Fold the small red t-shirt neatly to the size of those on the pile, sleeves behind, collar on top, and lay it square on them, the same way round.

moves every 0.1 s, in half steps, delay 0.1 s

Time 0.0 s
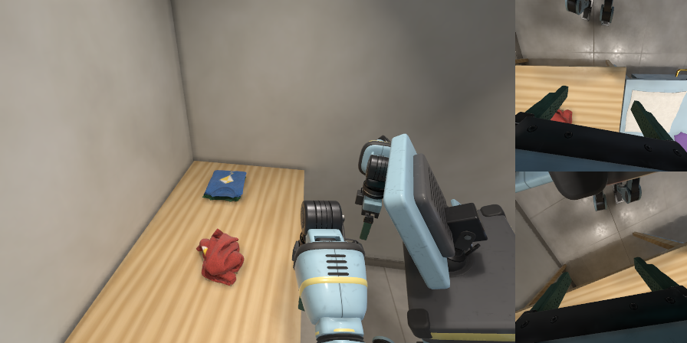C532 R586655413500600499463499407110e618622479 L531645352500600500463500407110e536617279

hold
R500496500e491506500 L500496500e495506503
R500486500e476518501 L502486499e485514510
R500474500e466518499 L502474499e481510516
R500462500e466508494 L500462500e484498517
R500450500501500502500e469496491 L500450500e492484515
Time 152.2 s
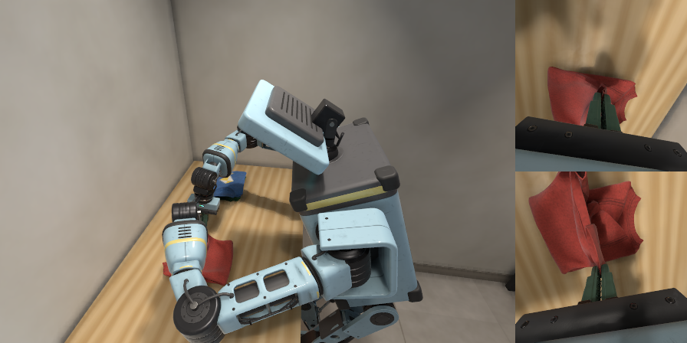C532 R447688446489599494402489514004e490620514 L441687407490599509402489519004e471639329

hold
hold
hold
hold
hold
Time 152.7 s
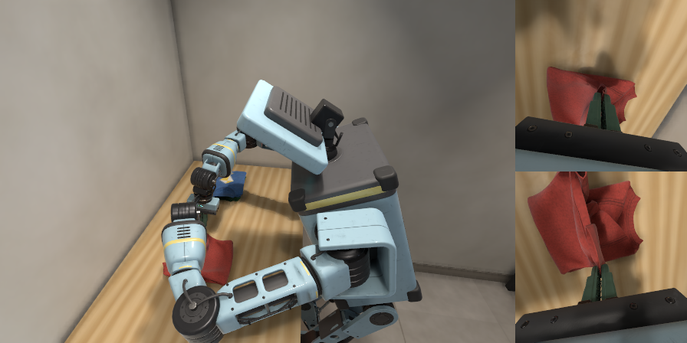C532 R446688446489599494402490514004e490620514 L441687407490599509402489519004e471639329

R494504501500500498500 L494504501500500498500
R488508504499500496500 L488508504499500496500
R480514505499500494500 L481514507499500494500
R475516506499500494500 L473516508499498494500
R473516508499500492500 L471518506499498494500
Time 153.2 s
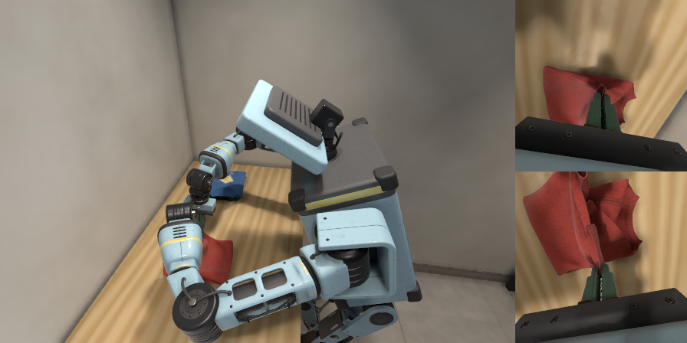C532 R442691447492600494401493514004e489622512 L437690408494600508402493519004e470640332

R473516508499500492500 L473518506499498492500
R473518506499500492500 L473518508499498492500
R473518506499500492500 L473516508499500492500
R475520508499500494500 L473518508499500494500
R475522508499500494500 L473520506499498494500
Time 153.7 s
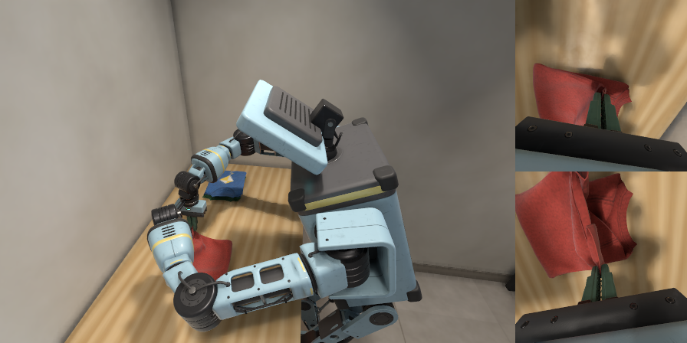C532 R435696449500600493401501514004e487626507 L429695410502600507402500518004e468641340

R477524505499498492500 L477524507499498492500
R478526505499498492500 L479526507497498492500
R482528504499500494500 L482528504497498494500
R484528504499500494500 L484530504499498494500
R486532502499500494500 L484530504499498494500
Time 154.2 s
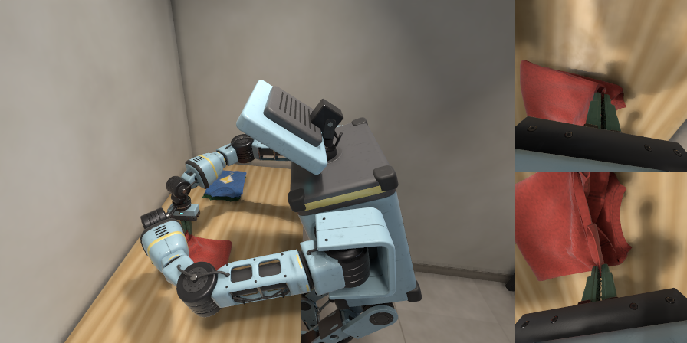C532 R429703451507599492401508513004e485632500 L424702412509599506402508516004e468643349

R486532504499500494500 L486530504499498494500
R486532504499500494500 L486530504499498494500
R486530504499500494500 L486530504499498494500
R488524504499500494500 L488524504
R492518501 L492518503500500498500
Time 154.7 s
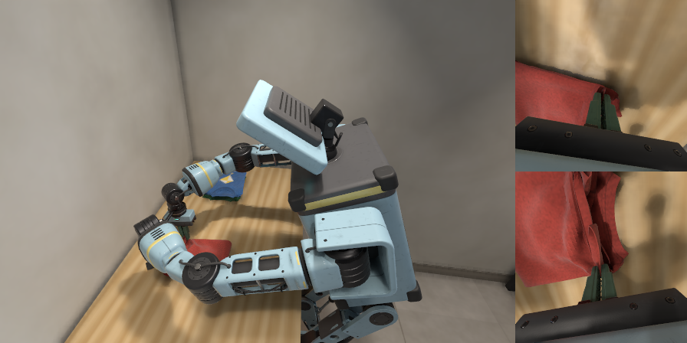C532 R426711452513599491402514513004e484638491 L420710413514599505402513514004e469645358

hold
R500504502500500500500
R500500502 L500500500
hold
hold
hold
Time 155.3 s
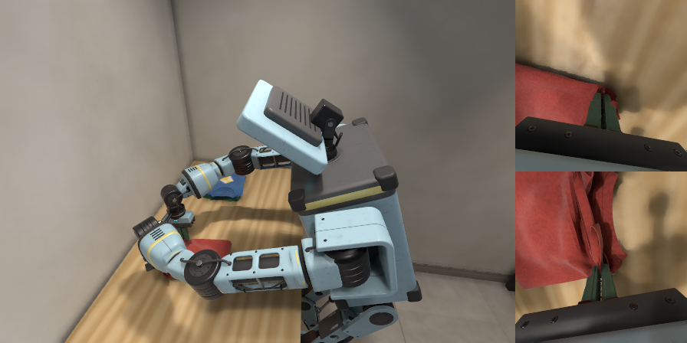C532 R425712452513599491402514513004e484638490 L420711413514599505402513515004e469646359

R494500501500500500540 L492500501498500498540
R486498500500500500540 L484498504498500498540
R482498501500500500533 L483496506500500500537
R482498501 L484496504
R484496500 L484496502
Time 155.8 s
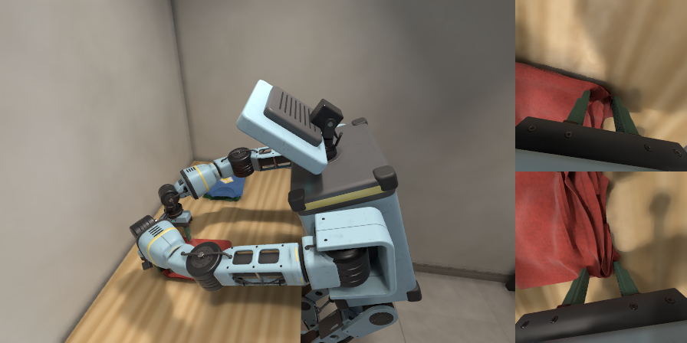C532 R422712452513599491402514513048e484639484 L416711414515599505402514514047e469644366

R486496500 L484496504
R490498501 L490498503498500500500
hold
R500500500
hold
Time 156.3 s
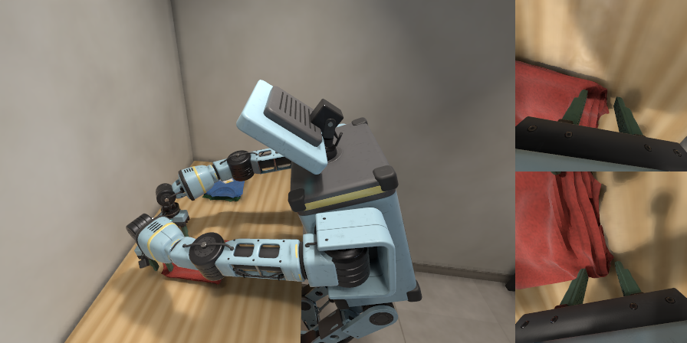C532 R420711452513599491402514513048e483639480 L415710415515599504402514514047e470643371

hold
hold
R500504500 L500504500
R502510500 L502508500
R504516499 L504514499502500500500
R504518499 L506518499
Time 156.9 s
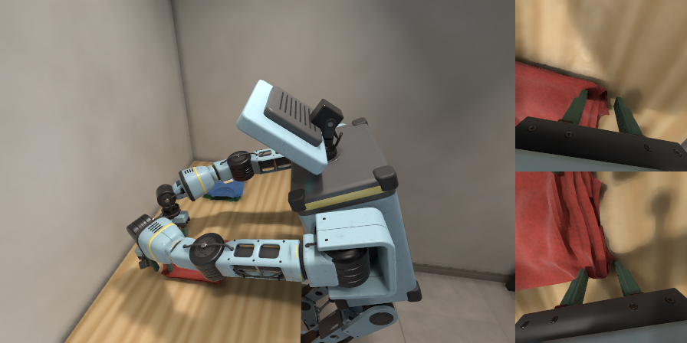C532 R420713452513599491402514513048e484640480 L415712415515599505402514514047e470643371

R504516499498498500500 L506516499
R504512499 L504512501
R502506502500500500500
R500502500
hold
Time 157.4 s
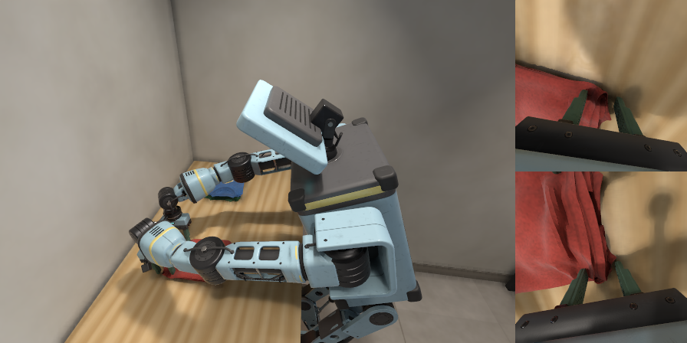C532 R421716452513599491402514512048e484641480 L416715415515599505402514514047e470645370

hold
hold
R500502500 L500502500
R500506500 L500504500
R502508500 L500506500
R502506500 L500508500
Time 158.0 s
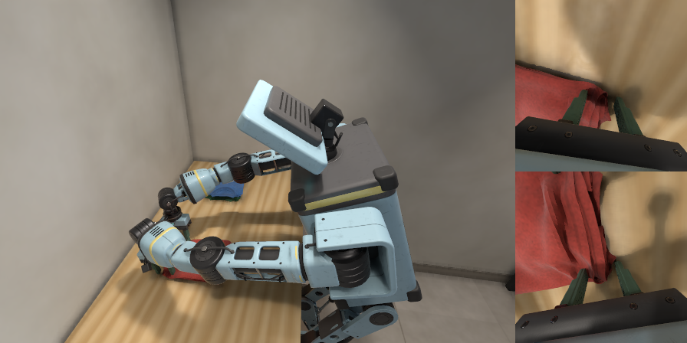C532 R421717452513599491402514512048e484641480 L416715415515599505402514514047e471645370

R500506500 L502508500
R500508500 L502506500
L500506500
R500506500
L500508500
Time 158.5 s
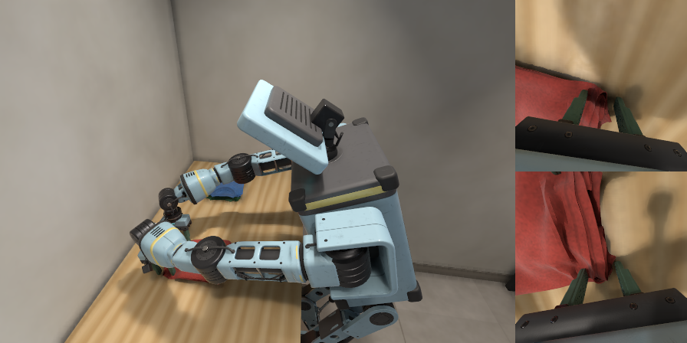C532 R421717452512599491402513512047e484642480 L416716415515599505402514514047e471645371

hold
hold
R502506498500500498490 L502506500500500500460
R506506499500500498490 L506506499500500500460
R510506499500500500490 L510506499500500500460
R510504501500500500490 L510506499500500500490
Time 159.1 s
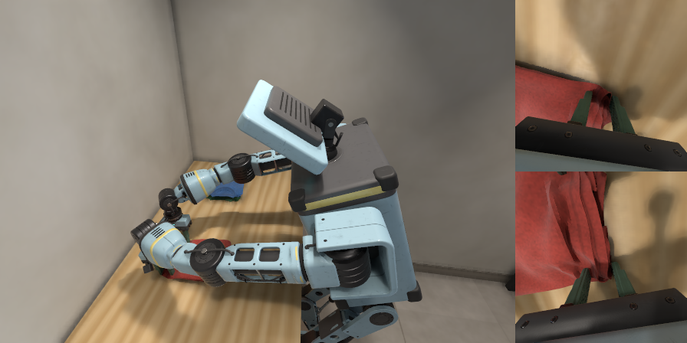C532 R422717452513599491402514512034e484641482 L417716415515599505402514514018e470646368

R510504499500500500490 L510506499500500500491
R510506499500500500490 L512508496500500500492
R510506499500500500490 L510506497500500500493
R510506501500500500490 L512506496
R508506499500500500492 L510506497
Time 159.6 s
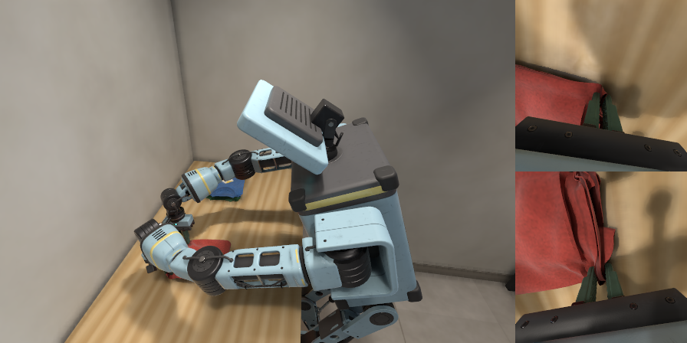C532 R425716452513599491402514512011e484641487 L420715415514599505402513515007e470647362

R506506499500500500494
R504506499500500500495
hold
hold
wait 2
R502498500 L502498500
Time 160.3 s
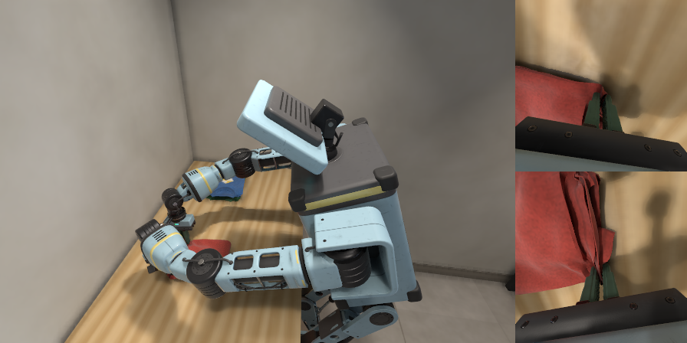C532 R425716451512599491402513512008e485641488 L420715414514599505402514515007e470647362

R502490500 L502488500
R502476500498500498500 L502476500
R504464499 L502466498
R504460501500500500500 L504462497
R506462501 L508462499500498500500
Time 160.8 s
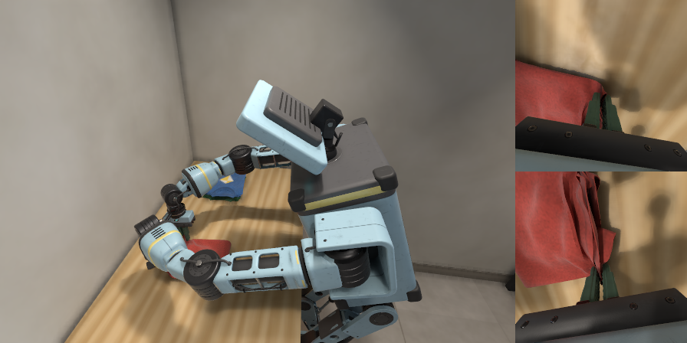C532 R426709451513599491402514512007e484637492 L421708414514599505402514515006e469645358

R508462499500500502500 L510462499
R512462500 L510462499500500502500
R514464500500500502500 L512464498500500502500
R512464498501500504500 L514464498500500502500
R512464498501500504500 L514464498501500504500
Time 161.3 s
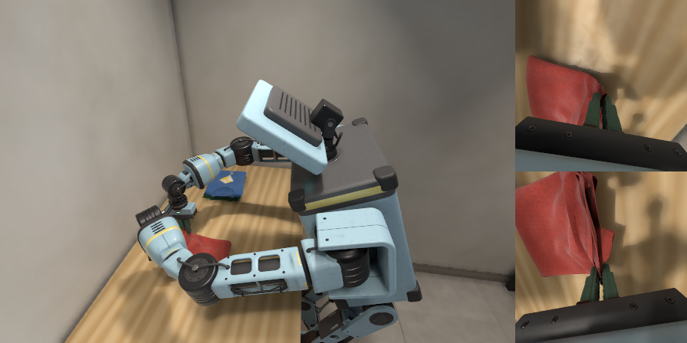C532 R429699451510599491401511513007e485631499 L424698414512599505402511514006e467641352

R514462498501500504500 L514464498501500504500
R514464498 L514466498500500502500
R512464498500500502500 L512466500500500502500
R510472501500500502500 L510472499
R508480501500500502500 L508480499500500502500
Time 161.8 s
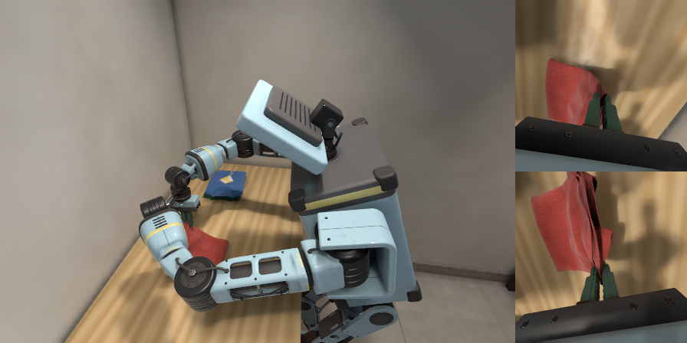C532 R432690451507599491401508513007e486625505 L427688413509599505401508514006e467637347

L504490499
R502498500
hold
hold
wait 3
R502492500500500502500 L502492500500500502500
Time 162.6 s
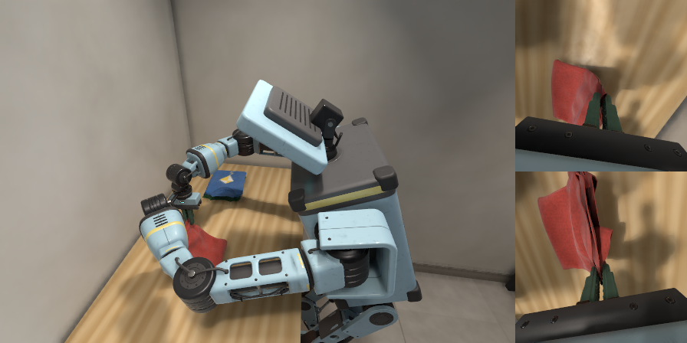C532 R433688451507599492401508513007e486624505 L428687413508599506401508514006e467637346

R504482499501502504500 L502484500
R508470499501504506500 L504472499503502504500
R510464499501504506500 L504464499503504506500
R510462497503504506500 L504460499501506506500
R510462499503504506500 L506462499501506506500
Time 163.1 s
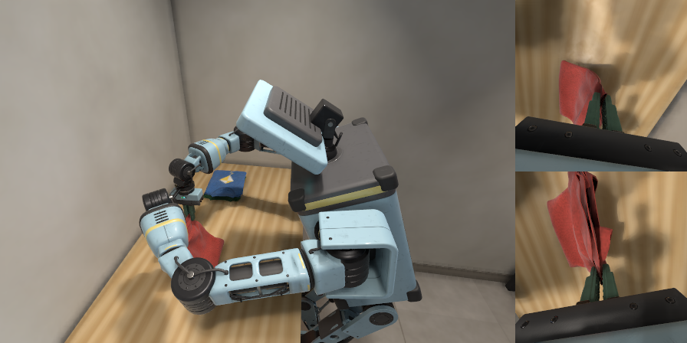C532 R435681450502600493401503516007e488620509 L429679413504600507401503517006e467634344

R510460499501504506500 L506462499501504506500
R512460498501506506500 L504462499501504506500
R512462498501506506500 L504462499501504506500
R512462498503506506500 L504462499501504506500
R510460497503506506500 L502460500501506506500
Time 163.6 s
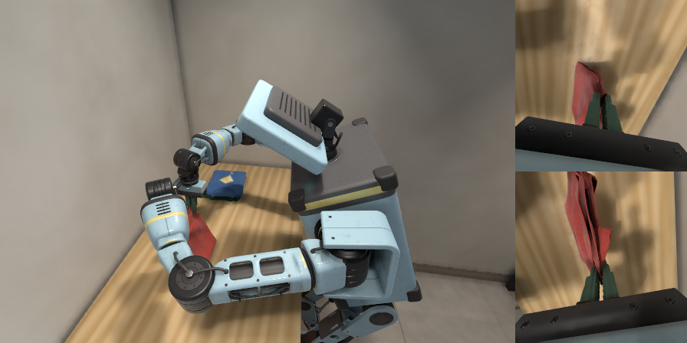C532 R438670450496600494402497521007e489614512 L430669413499600508402497521006e466629341

R509462495501508508500 L500460500503508506500
R507462495501510508500e507470505 L494462499503510508500
R505462493503514508500 L490464499503514510500
R503468490503516510500 L484468498503516510500
R503476490503518510500 L477474497503518508500
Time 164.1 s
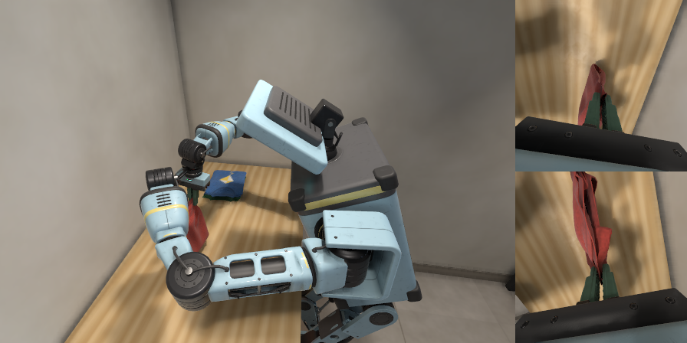C532 R440660448487599497406489531007e490606512 L428659413492599511406489531006e466624339

R501478490503520508500 L476478499503518508500
R499478490505520507500 L478478501503520508500
R499480490505518507500 L478478499503518510500
R499480490503518508500 L478480499503518510500
R498482488503518510500 L476484499505518507500
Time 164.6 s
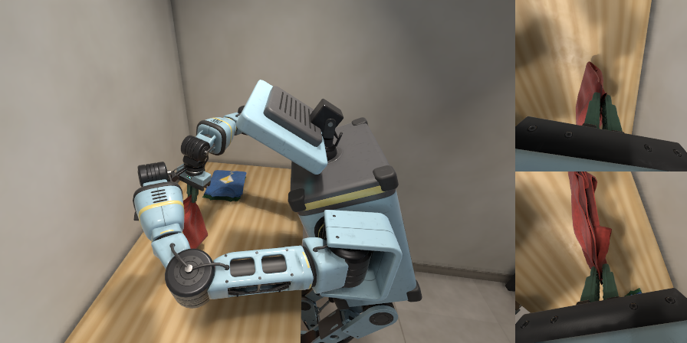C532 R439654445480598503414481547007e490602509 L422653412486598516414481547006e466621339

R498486488505518509500 L476486501505520507500
R498488488505520507500 L478488501505520507500
R498488488505520507500 L478490501505518507500
R498492486507518507500 L480492501505518507500
R498492486507518507500 L478492501505518507500
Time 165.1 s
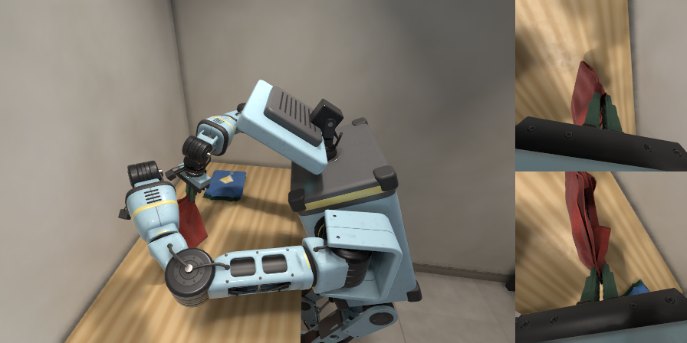C532 R439651442474596512425472560007e489598503 L416650413484596523425473560006e466621339

R498492486505520507500 L478492501505518507500
R498492488505518505500 L480492503505518507500
R499494490505514505500 L484494502505514505500
R499494492503510504500 L488496502505510505500
R499496496502506502500 L494496501503506504500
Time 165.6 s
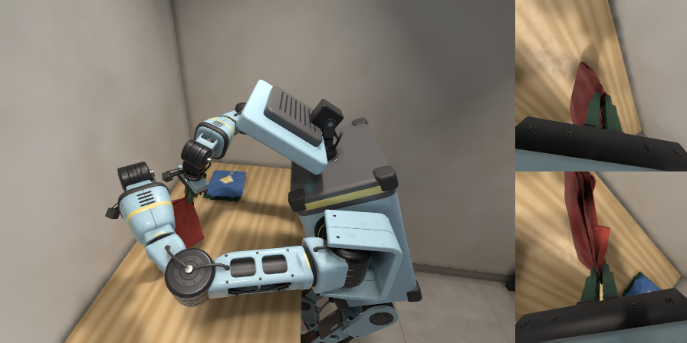C532 R438649439472594520436466569007e488596496 L411648413482594530436466569006e466621339

hold
L500500500
hold
hold
hold
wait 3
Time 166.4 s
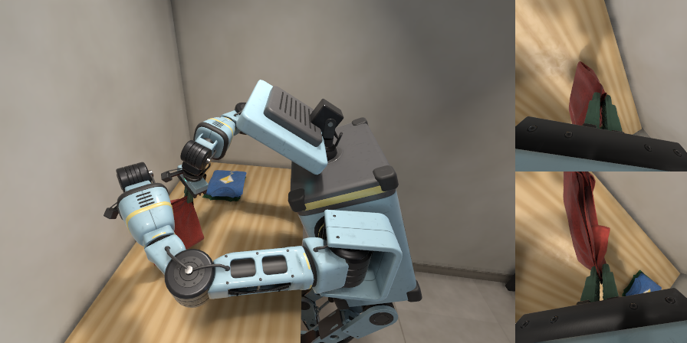C532 R438649438472594521437465569007e488595496 L411648413482594530437465569006e466621339

hold
B500499498
B502497491
B505493479
B508488466
R497502507498502500500 B510483455
B513480445
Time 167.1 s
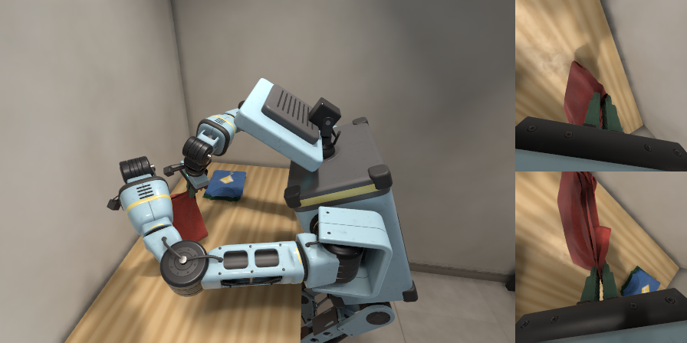C532 R439649452473594523442465574007e494595509 L409648429484593532442465574006e457621354

B514477437
B515475431
B516473426
B517472424
B516472423
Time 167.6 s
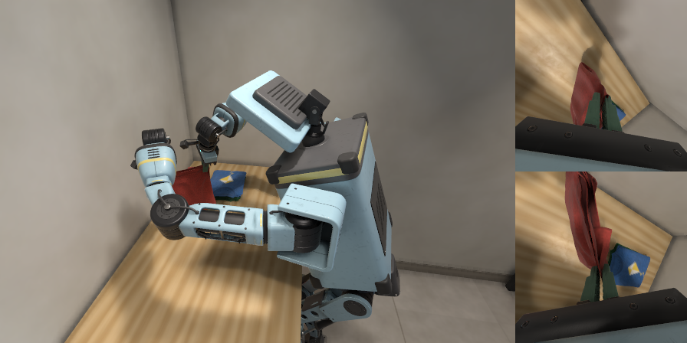C532 R448649499480594529463466586007e516595541 L413648484493594535463465586006e440621402

B516473425
B515475429
R500498497 B514477436
B512480444
B511483453
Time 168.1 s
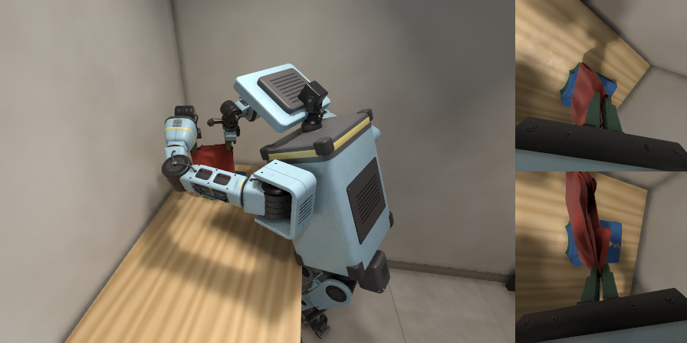C532 R469649544488594533487466593007e545595565 L432648539502594535487466593006e436621450

B508487464
B505492476
B503496489
hold
hold
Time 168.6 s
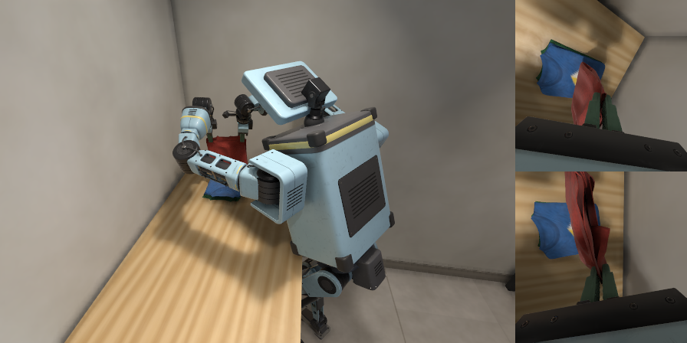C532 R481649559491594534497466594007e555595571 L443648558505594535496465594006e438621465

hold
hold
hold
R500500500
hold
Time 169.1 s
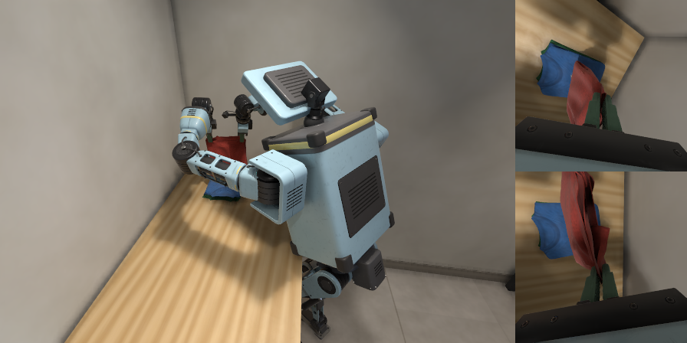C532 R480649559491594534496466594007e555595571 L443648557505594535496465594006e438621464

hold
hold
hold
hold
hold
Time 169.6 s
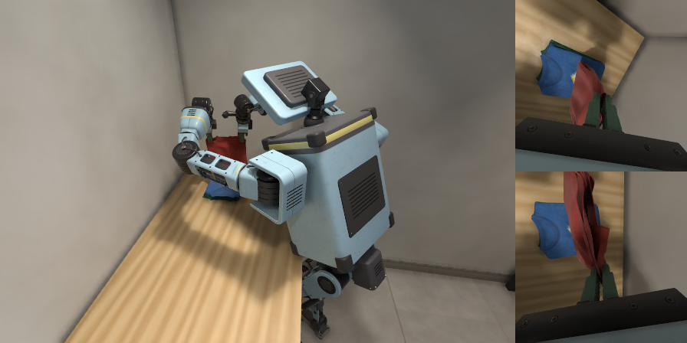C532 R480649559491594534497466594007e555595571 L443648557505594535496465594006e438621464

hold
hold
hold
hold
hold
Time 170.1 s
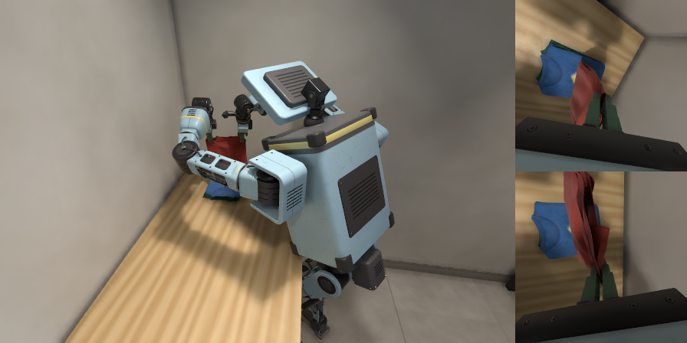C532 R480649559491594534496466594007e555595571 L443648557505594535496465594006e438621464

R500502506 L500502506
R502504510503502500500 L502504513501502501500
R502508515503504500500 L502508521503504500500
R501508520503506500500 L501510525503504500500
R501510523503506500500 L500510527504506501500
